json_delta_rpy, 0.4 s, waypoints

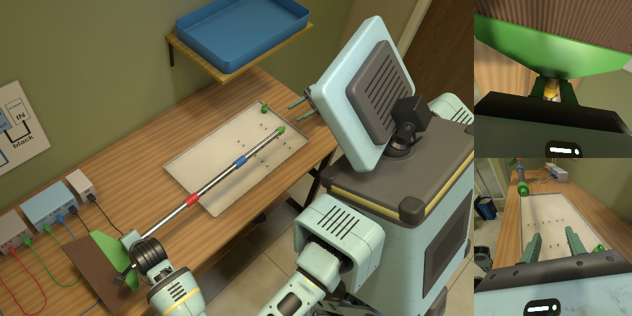R 522 -228 127, 29 91 -31, 94 -21 26, 48. L 488 553 164, 59 -5 -80, 80 0 59, 26. Base. Camera -15 726 1285, 38 -45 -81, -71 -71 6

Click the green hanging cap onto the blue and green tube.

{"right": {"position": {"x": 30.6, "y": -0.6, "z": -25.2}, "rotation": {"roll": -33.9, "pitch": -28.1, "yaw": 9.5}}, "left": {"position": {"x": 0.2, "y": 31.9, "z": 0.8}, "rotation": {"roll": -0.5, "pitch": 3.3, "yaw": 0.5}, "grip": 0.00}, "base": {"forward": 0.2, "left": 0.4, "turn_left": 0.0}}
